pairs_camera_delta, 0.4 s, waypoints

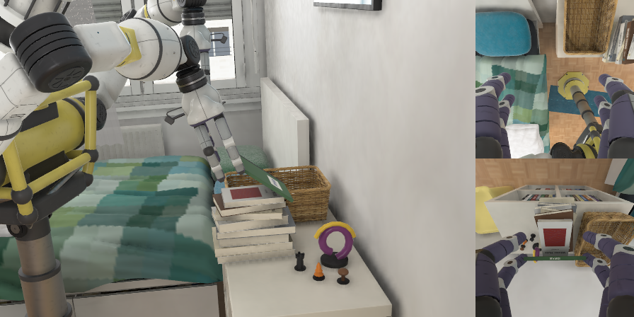R -33 9 1522, 37 87 32, -11 -30 95, 134, tips 29 -80 235, 29 80 235, -29 83 234, -29 -83 234. L -141 -245 1893, 6 95 30, 6 30 -95, 202, tips 29 117 235, 29 -117 234, -29 -117 234, -29 117 234. Camera 763, -6 -95 -30

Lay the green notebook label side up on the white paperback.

R: position x=-31 y=+69 z=+19 rotation rx=-1.4 ry=-2.6 rz=+7.5 grip=+1 thumb thumb_x=+0 thumb_y=+0 thumb_z=+0 index index_x=+0 index_y=+0 index_z=+0 middle middle_x=+0 middle_y=-44 middle_z=-3 ring ring_x=+0 ring_y=+44 ring_z=-3 | L: position x=+0 y=+0 z=+0 rotation rx=+0.1 ry=+0.0 rz=+0.0
